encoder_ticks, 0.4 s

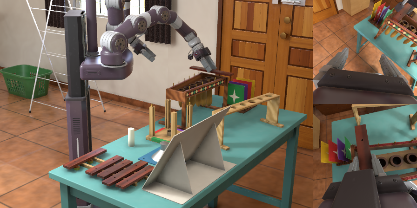R joints -40 63 3 62 128 -57 -70, 584 59 250, 50 -43 -75, -64 -77 2, 39. L joints 74 -8 60 133 104 50 -5, 267 298 259, 75 -9 -65, -9 -99 4, 94. Torso joints 788. Base. Camera 181 -2515 926, 4 95 -32, 100 -4 0
1594,2764,2078,2759,3510,1403,1256,39,2885,1961,2730,3565,3231,2622,1996,94,788,0,0,2048

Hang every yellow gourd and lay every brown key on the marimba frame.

1588,2756,2084,2770,3500,1407,1270,30,2886,1962,2730,3565,3230,2622,1996,94,788,0,0,2048
